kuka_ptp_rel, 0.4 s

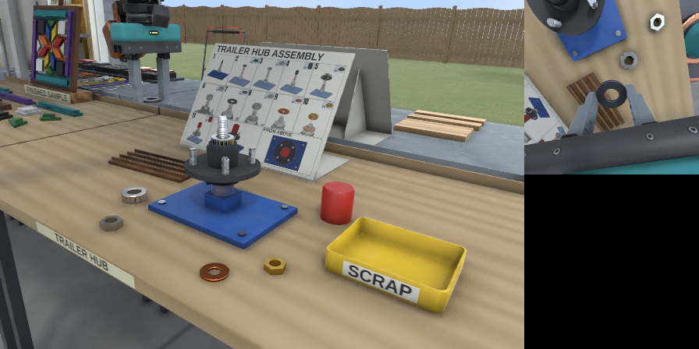R joints 12 -12 108 -1 84 -96, 520 -99 195, 0 -1 -100, -99 11 0, 41. Base. Camera 77 -719 325, 73 58 -36, 63 -77 3

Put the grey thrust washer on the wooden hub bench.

PTP_REL {A1 -8.20, A2 -0.89, A3 8.23, A4 0.00, A5 -7.33, A6 8.19}
GRIP(31.4)
